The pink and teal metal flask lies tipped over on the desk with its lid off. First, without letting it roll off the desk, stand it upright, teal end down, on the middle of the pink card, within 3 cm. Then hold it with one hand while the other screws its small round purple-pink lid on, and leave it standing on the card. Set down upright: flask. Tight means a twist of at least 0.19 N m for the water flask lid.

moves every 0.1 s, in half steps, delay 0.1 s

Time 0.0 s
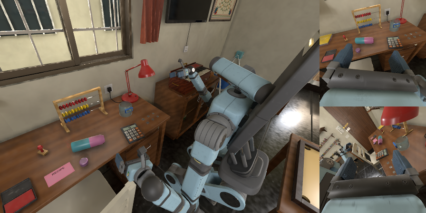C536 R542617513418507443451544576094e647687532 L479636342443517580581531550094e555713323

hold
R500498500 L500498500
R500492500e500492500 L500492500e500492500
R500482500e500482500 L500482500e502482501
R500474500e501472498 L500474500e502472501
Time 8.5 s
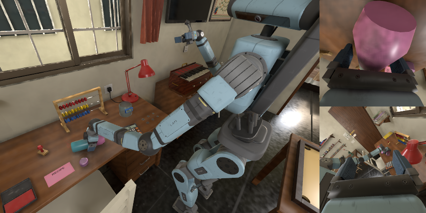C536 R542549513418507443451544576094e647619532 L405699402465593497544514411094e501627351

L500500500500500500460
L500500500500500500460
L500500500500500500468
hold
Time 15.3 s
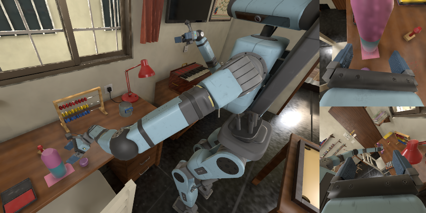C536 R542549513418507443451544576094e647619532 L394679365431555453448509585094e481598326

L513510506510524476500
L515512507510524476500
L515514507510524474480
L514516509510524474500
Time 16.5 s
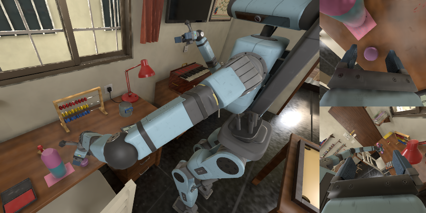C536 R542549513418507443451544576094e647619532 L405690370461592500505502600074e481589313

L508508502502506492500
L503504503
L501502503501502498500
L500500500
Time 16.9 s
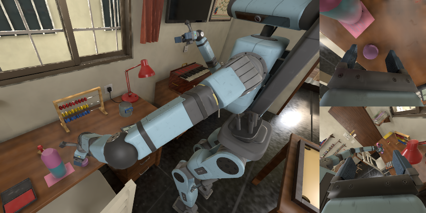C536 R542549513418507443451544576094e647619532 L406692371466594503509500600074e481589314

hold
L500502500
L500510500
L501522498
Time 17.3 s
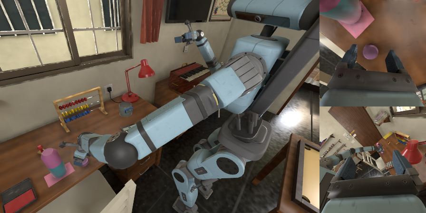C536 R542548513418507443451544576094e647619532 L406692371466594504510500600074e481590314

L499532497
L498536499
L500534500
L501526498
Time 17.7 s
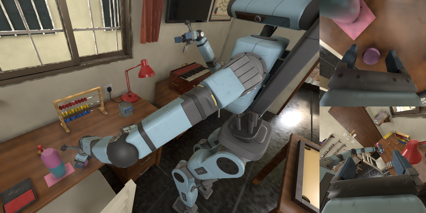C536 R542549513418507443451544576094e647619532 L406699371466594504510500600074e482594317

L500514500
hold
hold
L500498500500500500465
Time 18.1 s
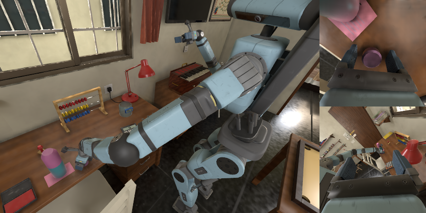C536 R542548513418507443451544576094e647619532 L406702371466594503510500600074e482596319

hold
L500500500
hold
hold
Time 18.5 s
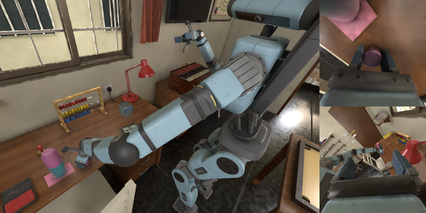C536 R542549513418507443451544576094e647619532 L406702370466594503510500600045e482596319

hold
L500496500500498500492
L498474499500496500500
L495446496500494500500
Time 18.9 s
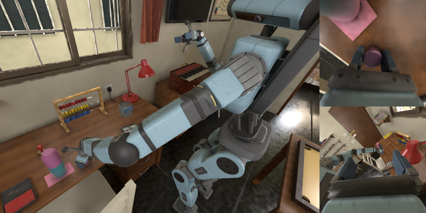C536 R542549513418507443451544576094e647619532 L406701371466594503509500600045e482596319

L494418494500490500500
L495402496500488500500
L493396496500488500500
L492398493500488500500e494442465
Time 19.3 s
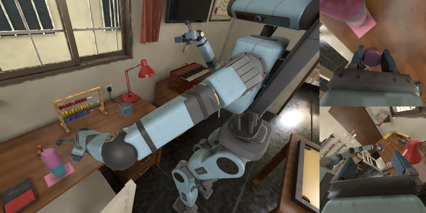C536 R542548513418507443451544576094e647619532 L405682370465594500501500600046e481586311

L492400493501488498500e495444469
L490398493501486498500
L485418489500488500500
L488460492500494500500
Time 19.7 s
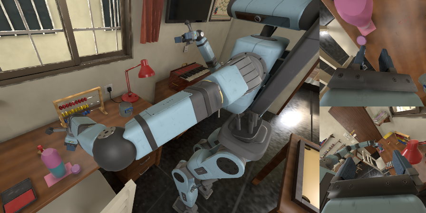C536 R542549513418507443451544576094e647619532 L403659368466594497491500600037e480574304

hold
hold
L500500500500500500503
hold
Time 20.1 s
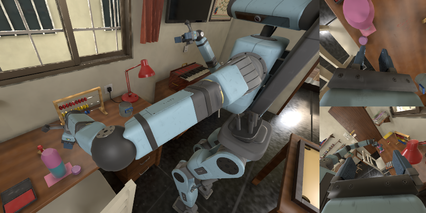C536 R542549513418507443451544576094e647619532 L401656367466594497489500599037e480572302

hold
L499516496500492500534
L499534489500484500500
L498548485500476500500
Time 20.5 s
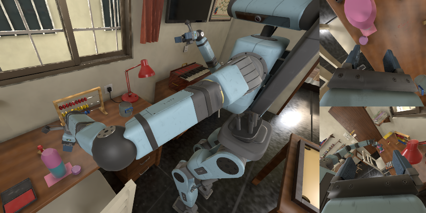C536 R542548513418507443451544576094e647619532 L402658367466594495485500599071e480572303

L498554485500470500500
L499556483500468500500
L500556481500470500500
L500556481498470499500
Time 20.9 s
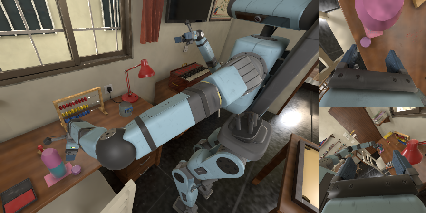C536 R542549513418507443451544576094e647619532 L401670363468594488463499593074e480579307

L499558483498468499500
L499558483500468500500
L499554483500470500500
L500546485500474500500
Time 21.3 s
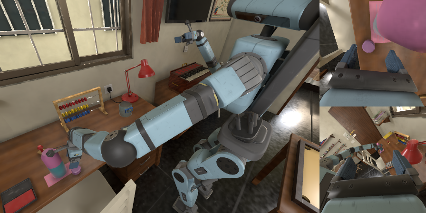C536 R542549513418507443451544576094e647619532 L401683359473594480442500581074e480587313

L502538488499480502500
L500528492499486502500
L500518494500492500500
L499508497500496500500
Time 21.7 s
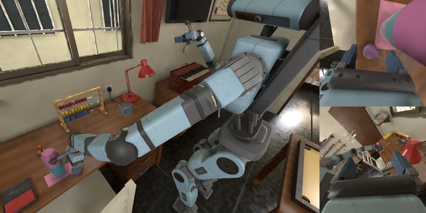C536 R542549513418507443451544576094e647619532 L401691356475594477431500572074e481592318

hold
L500498500
hold
L500502500
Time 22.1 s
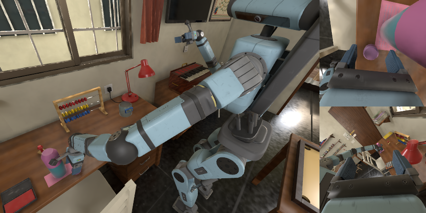C536 R542549513418507443451544576094e647619532 L401692356475594476430500572074e481593319

L500510500
L500522500
L502532501
L502536501
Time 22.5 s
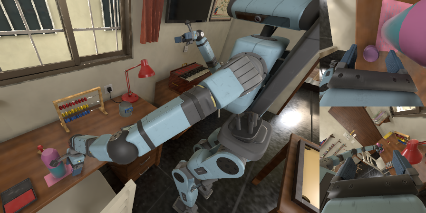C536 R542549513418507443451544576094e647619532 L401695356475594476430500572074e481595320

L502532501
L500524500
L500514500
hold
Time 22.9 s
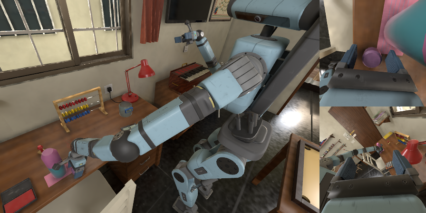C536 R542549513418507443451544576094e647619532 L401702356475594476430500572074e482599325

hold
hold
L500500500500500500465
hold
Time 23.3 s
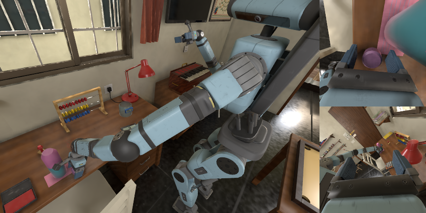C536 R542549513418507443451544576094e647619532 L401702356475594476430500572074e482599325

hold
hold
hold
hold
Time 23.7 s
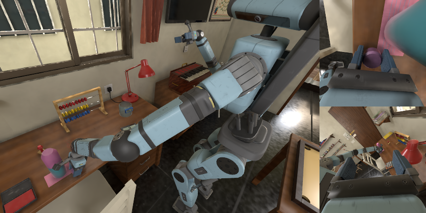C536 R542549513418507443451544576094e647619532 L401702356475594476430500572045e482599325

L500486500500502500492
L497464501500504500500
L496438499500506500500
L496418501500510500500e487444454
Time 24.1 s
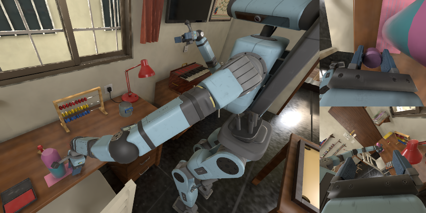C536 R542549513418507443451544576094e647619532 L401696356475594477432500573045e482597322

L494406500501512498500
L494406498501512498500
L494406498500510500500
L494406500500510500500
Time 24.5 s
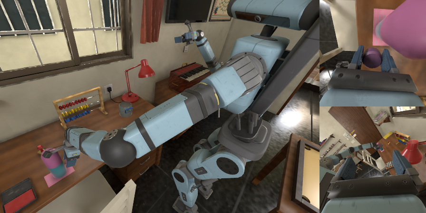C536 R542549513418507443451544576094e647619532 L400676356473594479439500579045e480584312

L490408499500512500500
L485408500500514500500
L472414496501516498500
L454426492500520500500
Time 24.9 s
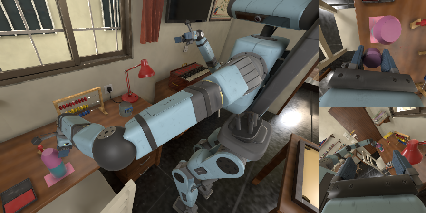C536 R542548513418507443451544576094e647619532 L397655356471594482447500585045e480574304

L442448492500520500500
L438476491500518500500
L448494492500514500500
L464500495499510502500
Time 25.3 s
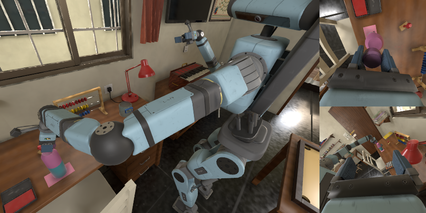C536 R542549513418507443451544576094e647619532 L385645354469594486460500591045e478572306

L478502497499506502500
L488500498
L496500499500502500500
L498500499
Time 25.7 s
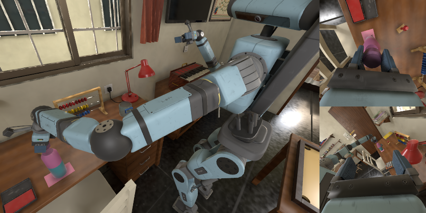C536 R542548513418507443451544576094e647619532 L380646353468594487463500593045e477573309

hold
hold
hold
L500512500
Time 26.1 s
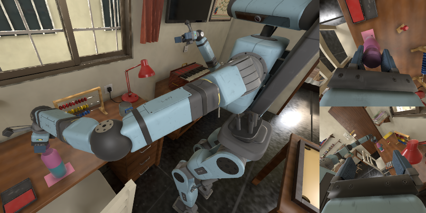C536 R542549513418507443451544576094e647619532 L380646353468594488464500593045e477573309

L499524502
L499530502
L500530500
L500524500
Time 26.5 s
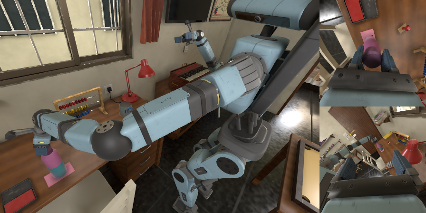C536 R542549513418507443451544576094e647619532 L380651353468594488464500593045e477575311

L500514500
L500508500
L500506500
hold
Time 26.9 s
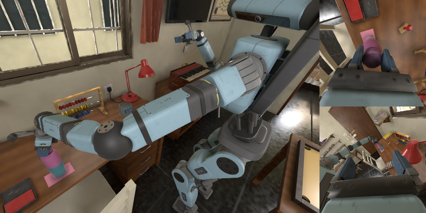C536 R542548513418507443451544576094e647619532 L380653354468594488464500593045e476577312

L500508500
hold
hold
L500508500500500500540
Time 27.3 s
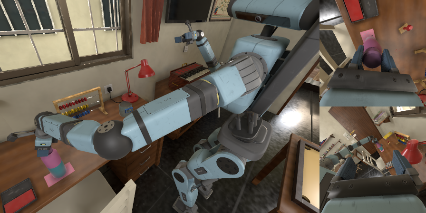C536 R542548513418507443451544576094e647619532 L380653354468594487464500593045e476577312

L500508500500500500540
L500508500500500500540
L498500499500500500526
L500498500
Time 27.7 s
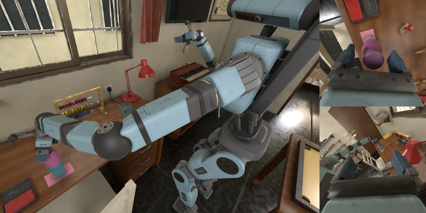C536 R542549513418507443451544576094e647619532 L380655353468594487464500593085e477577312

hold
R500506494504498501480 L508500502498500506500
R496514484512496502500 L517498505496500513500
R496522474522494503500 L529496507493502523500
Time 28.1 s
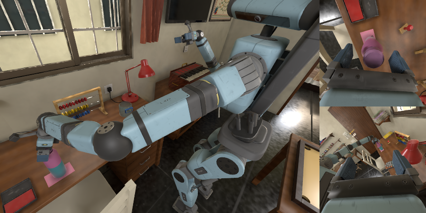C536 R542550512419508442450541576094e647619531 L381654354465593486464500593094e477577312

R496528465529492503500 L539494508491504531500
R495532461531492501500 L541504510489504534500
R493534460533490502500 L532516510489502534500
R491536462532490504500 L522530509489504534500
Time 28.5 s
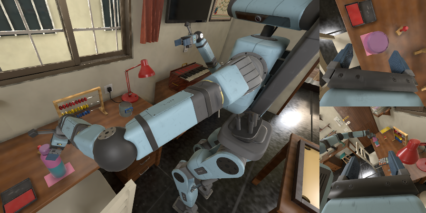C536 R541556504422520441445523580074e647618532 L389654356444580481466499594094e480574303

R491536462532490504500 L511542505487504536500e503524509
R493534460533490502500 L506552502487504536500
R493532462533490502500 L502556501489502536500
R493534462530490503500 L502558501489502536500
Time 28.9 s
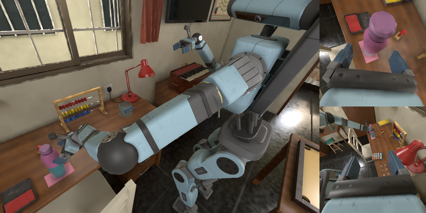C536 R539564495426533441438501579074e646617534 L392664357424560476469499595094e481579304

R492534464530490503500 L502556501487504536500
R492534464532490504500 L502556501487504536500
R492534464533490502500 L503558503489504536500
R492530466529490501500 L503552503490504532500
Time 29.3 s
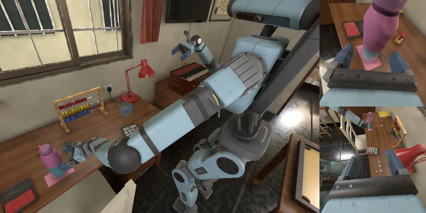C536 R537572487429545445433481571074e644615535 L392677357410535474472499596094e484593312

R494524473522492503500 L504542501490502526500
R497516482514496502500 L502526501493502517500
R500508494506498500500 L502510501498500508500
hold
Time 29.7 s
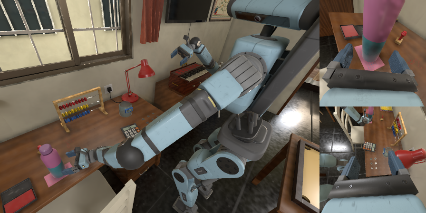C536 R536576481431552449430470564074e641613536 L392685357405517474474500596094e487604322

R500500500 L500500500500500500500
R500500500500500500500
L492502498
L479506494
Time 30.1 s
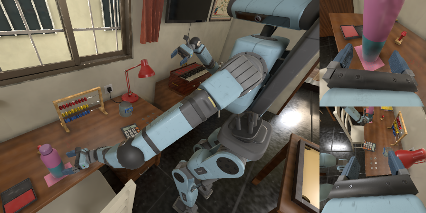C536 R536576481432553449429470564074e641613536 L392685357405517474473500596094e487605322

L461510490
L449514488
L449512488
L459512490
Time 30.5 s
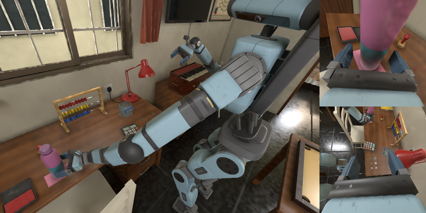C536 R536576481432553449429470564074e641613536 L383688355405517474473500596094e486607329

L473506494
L489502496
L498500499
hold
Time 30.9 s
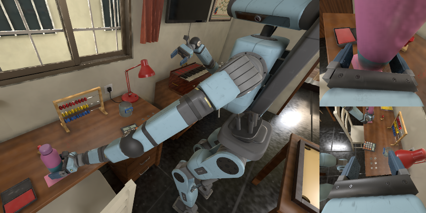C536 R536576482432553449429470564074e641613536 L378689354405517474473500596094e486610336

hold
L500500500500500500460
L500500500500500500460
L500500500500500500460
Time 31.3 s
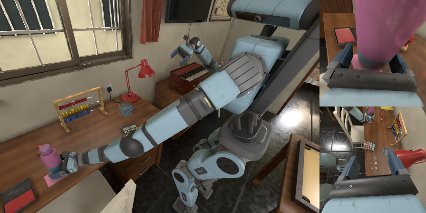C536 R536576482432553449429470564074e641613536 L378689354405517474473500596091e486610336

L500500500500500500473
hold
hold
R498502493504496501500 L501486503
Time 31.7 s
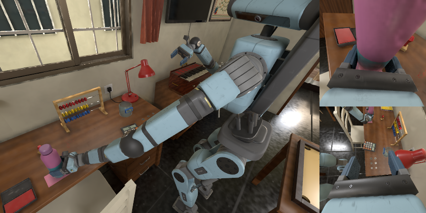C536 R536576481432553449429470564074e641613536 L378689354405517474473500596066e486610336

R496508484512492502500 L506460506500502500500
R496514474521486500500e477492501 L510430509500504500500
R496518465527482500500 L515408513500506500500e481432419
R495522461529478501500 L525404522500510500500e484428424
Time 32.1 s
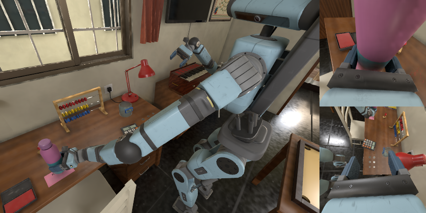C536 R535579477436558450425463554074e638612536 L380678356405518476475500597066e484604326

R495522463531478501500 L540414540499516502500e492436432
R493522462531478501500 L556438555501522503500e497454449
R493522462529478501500 L568468565502526501500
R490522465529478501500 L574486573500528500500
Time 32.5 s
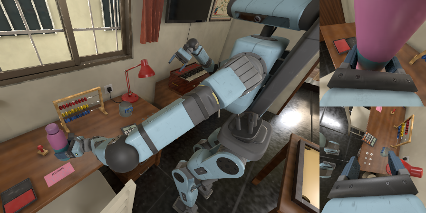C536 R533584468443569455418452530074e630607536 L391663365402517489489500599066e482590312

R487522467529476501500 L578494574500528500500
R484522470528476498500 L577498576500530500500
R481520473526474498500 L579498577500530500500
R478520476526472498500 L579498575502530501500
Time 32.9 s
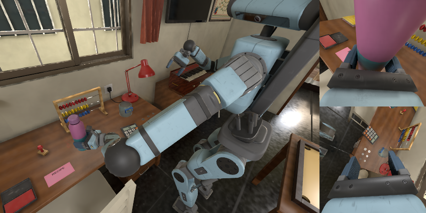C536 R530589461451578461414448503074e621602536 L408662382402518511511500599066e484588308

R475522480526472498500 L579498575502532501500e499502504
R472522483524472497500 L581498577500532500500e498502508
R471520485524472497500 L581498577500532500500e500508508
R471520485524472497500 L581500575502532501500e501514511
